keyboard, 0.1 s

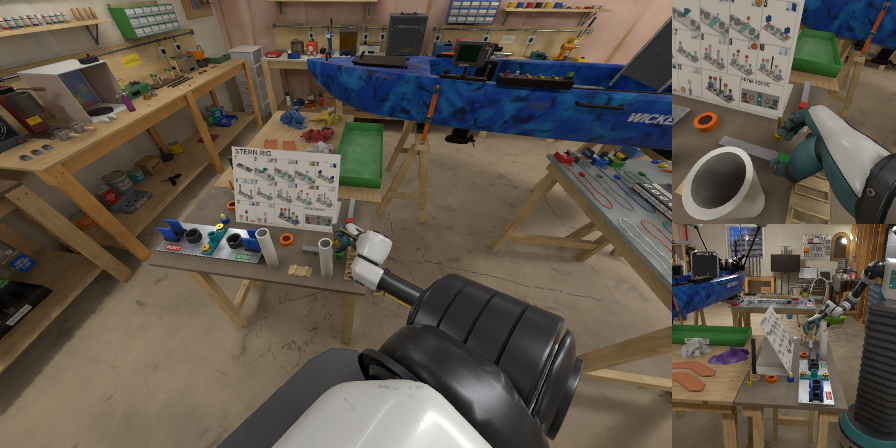R 6 608 473, -51 85 13, 20 -3 98, 38, tips 15 20 124, 24 73 126, 7 73 125, -10 40 66, -21 39 60. Base. Head -41 47. Camera 1546, 0 73 68, 100 0 0

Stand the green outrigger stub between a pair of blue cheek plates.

> d2 f5 s1
